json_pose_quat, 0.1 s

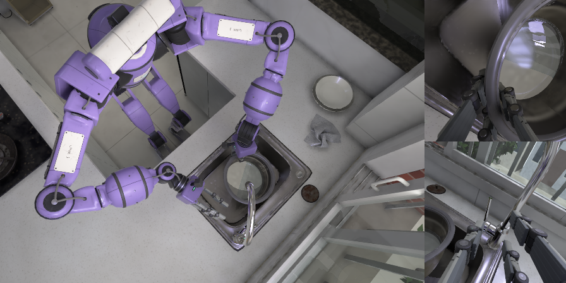R 667 -135 992, 91 24 -35, 32 -93 18, 38. L 561 98 829, 11 -17 -98, 91 -39 17, 11. Camera 681 -185 1984, -22 20 -95, 69 72 0
{"right": {"position": [0.667, -0.135, 0.992], "rotation": [0.018, -0.800, -0.186, -0.570], "gripper": 0.038}, "left": {"position": [0.561, 0.098, 0.829], "rotation": [0.101, 0.834, 0.543, 0.000], "gripper": 0.011}}

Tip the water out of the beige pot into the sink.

{"right": {"position": [0.634, -0.186, 1.007], "rotation": [0.017, -0.789, -0.189, -0.585]}, "left": {"position": [0.557, 0.090, 0.854], "rotation": [0.116, 0.794, 0.595, -0.039], "gripper": 0.000}}
